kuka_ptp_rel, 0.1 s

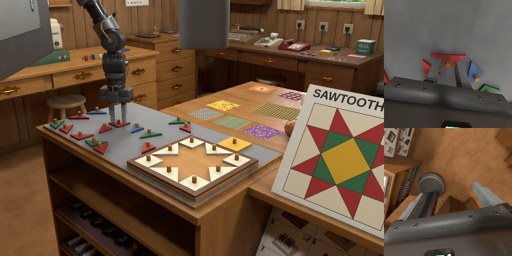R joints -17 138 23 112 -67 40 138, 426 -434 1302, 0 0 -100, 0 -100 0, 110. L joints 54 93 -116 100 -28 -7 -8, 179 630 840, -1 0 -100, 98 -19 -1, 32. Torso joints 865. Base. Camera 416 -657 1318, 3 93 -37, 100 -3 0

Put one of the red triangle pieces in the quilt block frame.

R: PTP_REL {A1 -0.08, A2 0.06, A3 0.03, A4 -0.06, A5 0.03, A6 0.02, A7 0.02}
L: PTP_REL {A1 -0.16, A2 -0.34, A3 -0.13, A4 -0.34, A5 0.28, A6 0.09, A7 0.08}
L: GRIP(0.3)
